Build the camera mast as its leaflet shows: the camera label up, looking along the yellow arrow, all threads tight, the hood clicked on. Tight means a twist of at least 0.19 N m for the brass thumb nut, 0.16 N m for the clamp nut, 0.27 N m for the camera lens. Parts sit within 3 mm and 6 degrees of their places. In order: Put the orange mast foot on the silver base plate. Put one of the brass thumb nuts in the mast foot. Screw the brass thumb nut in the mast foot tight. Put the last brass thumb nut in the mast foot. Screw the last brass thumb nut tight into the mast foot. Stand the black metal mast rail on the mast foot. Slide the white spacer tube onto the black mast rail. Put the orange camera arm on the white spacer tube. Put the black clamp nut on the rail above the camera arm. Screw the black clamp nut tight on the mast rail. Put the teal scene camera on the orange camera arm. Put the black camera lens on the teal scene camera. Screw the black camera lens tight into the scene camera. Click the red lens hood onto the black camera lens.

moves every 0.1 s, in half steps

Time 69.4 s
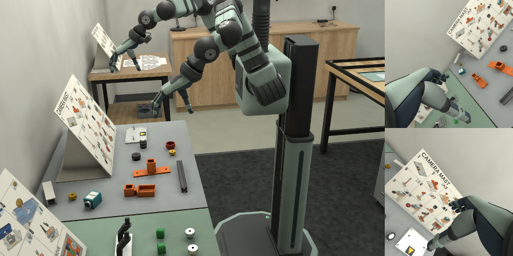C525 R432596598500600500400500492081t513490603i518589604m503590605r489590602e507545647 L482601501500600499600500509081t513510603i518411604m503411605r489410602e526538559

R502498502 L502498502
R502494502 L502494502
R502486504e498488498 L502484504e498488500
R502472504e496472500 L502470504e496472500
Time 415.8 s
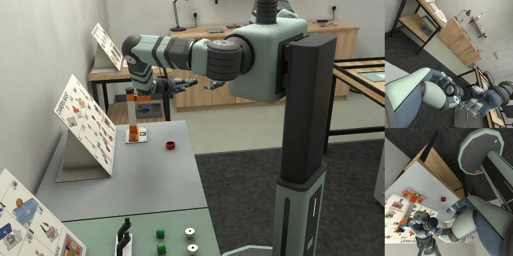C525 R508623639404500471515586451027t512512604i512567605m506536562r492534555e574535663 L492624635595499530526449418021t513478604i520444605m505445605r492464547e453566548

R487500493
R491498495 L506498497
R493498495
R495500495 L502498498
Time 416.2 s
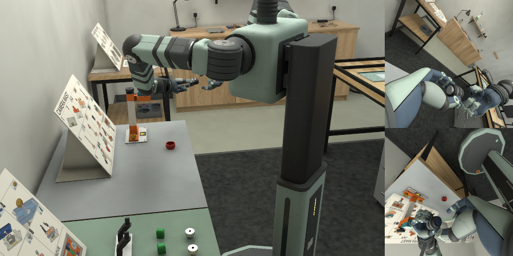C525 R506623639404500471515586451027t512512604i512567605m506536562r492534555e572536662 L493624635595500530526449418021t513478604i520444605m505445605r492464547e453566548

R496500496
R498498496
R500498496
R500498496
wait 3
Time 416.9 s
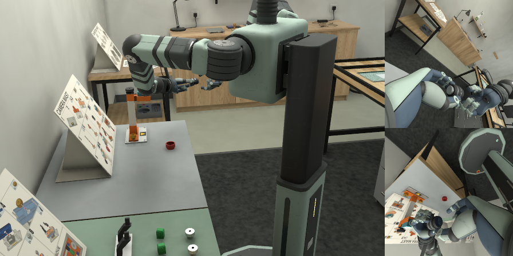C525 R505623639404500471515586451027t512512604i512567605m506536562r492534555e571536662 L493624635595500530526449418021t513478604i520444605m505445605r492464547e453566548

R492496497502500502500
R481494496500502504500
R475496493
R473498491
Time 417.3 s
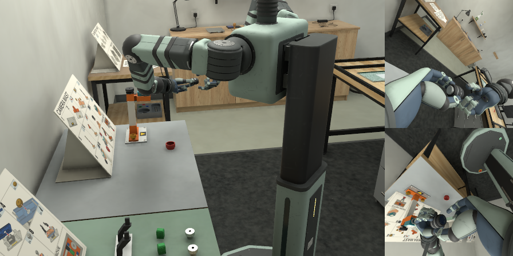C525 R501623638404498472513586451027t512512604i512567605m506536562r492534555e570536663 L493624635595500530526449418021t513478604i520444605m505445605r492464547e453566548

R477498491
R483498492
hold
hold
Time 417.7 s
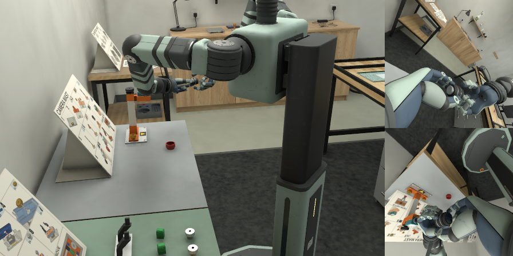C525 R497623637404498472513586451027t512512604i512567605m506536562r492534555e567537662 L493624635595500530526449418021t513478604i520444605m505445605r492464547e453566548

R502498498
hold
Rt500502500i500498500
Rt500505500i500495500
hold
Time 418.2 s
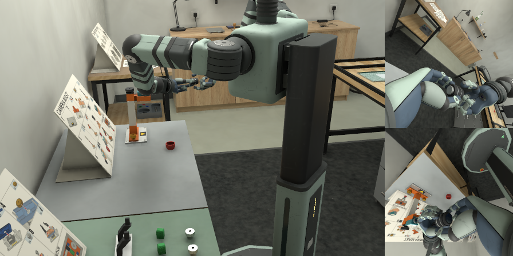C525 R497623637404498472513586451023t512515604i512564605m506536562r492534555e567537662 L493624635595500530526449418021t513478604i520444605m505445605r492464547e453566548

Rt500504500i500495500
Rt500504500i500495500
Ri500495500
Rt500503500i500495500
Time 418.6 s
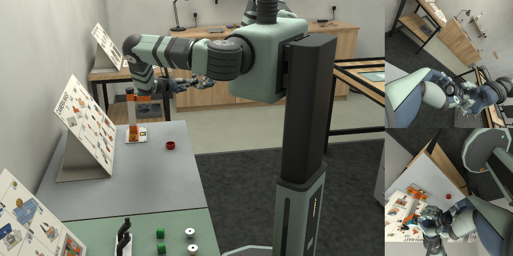C525 R497623637404498472513586451016t512519604i512558605m506536562r492534555e567537662 L493624635595500530526449418021t513478604i520444605m505445605r492464547e453566548

Rt500503500i500495500
Rt500504500i501500500
Rt500502500i500497500
Rt501507499i501492498m500500498r500500499
Rt501511497i501486496m500500497r500500497
Rt501513496i502485495
Rt501514496i502485495m500500497
Ri502485496m500500497r500500498
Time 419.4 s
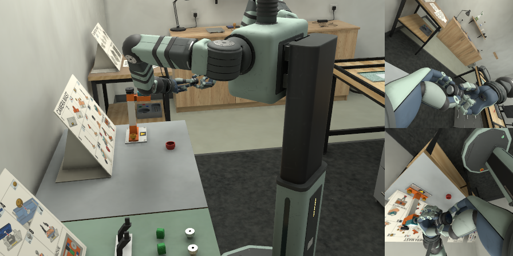C525 R497623637404498472513586451013t512521604i512556605m506536559r492534553e567537662 L493624635595500530526449418021t513478604i520444605m505445605r492464547e453566548

Rr500500498
Rm500500497r500500498
hold
Rm500500497r500500498
Lt500493499i499504499m500503499
Lt499500500i500501500m500501500
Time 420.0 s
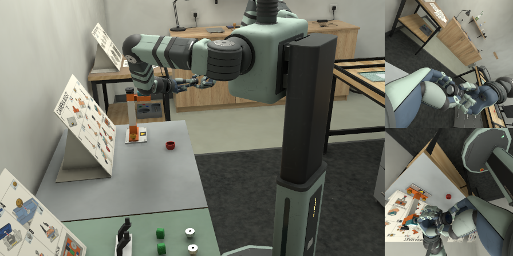C525 R497623637404499472513586451013t512521604i512556605m506536554r492534549e567537662 L493624635595500530526449418021t513478604i520444605m505445605r492464547e453566548

Rm500501499r500501498 Lt500501500i500499500m500499500
hold
Lt500501500i500499500m500499500
Li500499500m500499500
Rm500501499r499501499 Lt500505500i500495500m500494500
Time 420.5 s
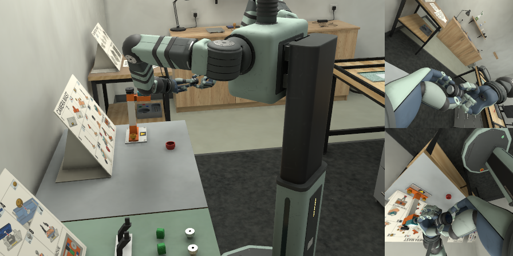C525 R497623637404498472513586451013t512521604i512556605m506537553r492535547e567537662 L493624635595500530526449418026t513481604i520441605m505443605r492464547e453566548

Lt500507500i500491500m500490500r500501504
Lt500506500i500493500m500492500r500502505
Li500497500r500502506
Lr500501505
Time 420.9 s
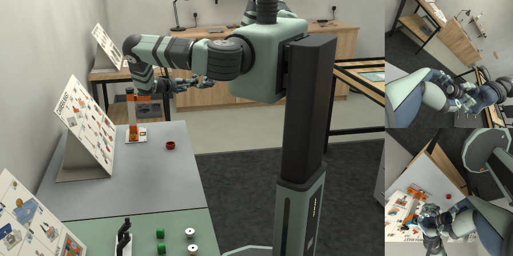C525 R497623637404498472513586451014t512521604i512556605m506538552r491536547e567537662 L493624635595500530526449418040t513487604i520434605m505434605r492466552e453566548

hold
Lr500500502
Lr500500501
Lr500500501
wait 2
L481500490t500503500i500497500m500497500
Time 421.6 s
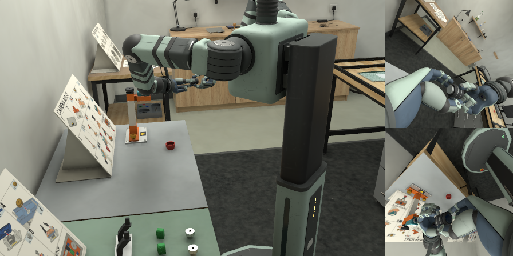C525 R498623637404498472513586451014t512521604i512556605m506538552r491536547e567537662 L493624635595500530525449418040t513487604i520435605m505434605r492466555e453566548

R504498498502500500500 L458500485t500507500i500493500m500493500
R524494501508502501500 L445500480
R537490504519504504500 L437496481500496500500
R507482489537506510500 L423478497500478500500
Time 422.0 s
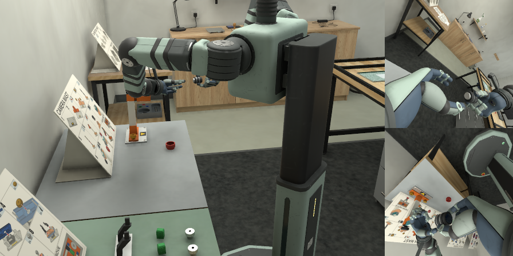C525 R502622638404499474510591460014t512521604i512556605m506538552r491536547e570534661 L480623632594500533528449419053t513494604i520428605m505428605r492466555e451567544

R462480472552508512500 L405460513498456500500
R435488463558510513500 L393450513500446500500
R427502462562510513500 L390448507502446500500
R427518464560510513500 L393448500502448500500
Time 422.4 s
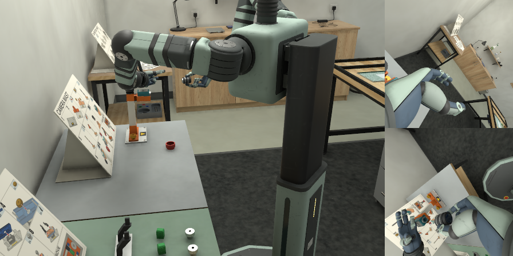C525 R488620631402500480499600504014t512521604i512556605m506538552r491536547e557530655 L456613636575500567557449436054t513494604i520428605m505427605r492466555e448560535

R429530464560510515500e377540450 L396444492504448498500
R428544466560510513500e371556433 L401442483506448497500
R425552463556510514500e385562433 L404442473506448497500
R430538468538508512500e429558458 L407442461507448495500
